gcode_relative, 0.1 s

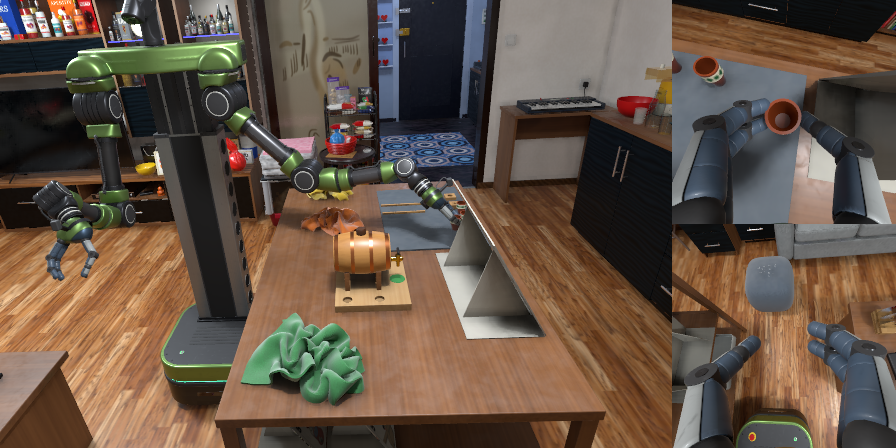R 606 -118 961, 68 6 -73, 7 -100 -2, 52, tips 0 -35 146, 12 34 147, -12 34 147. L 245 982 897, -8 67 -73, 99 12 0, 30, tips 0 23 144, 12 -23 146, -12 -24 146. Base. Camera 1567 661 1552, -89 -5 -44, -3 100 -6

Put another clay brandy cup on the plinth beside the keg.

T1 G91 G1 X0.0 Y0.0 Z0.0 A0.0 B0.0 C0.0 S51.9
T2 G91 G1 X7.1 Y-21.3 Z2.1 A0.0 B0.0 C-3.1 S15.3
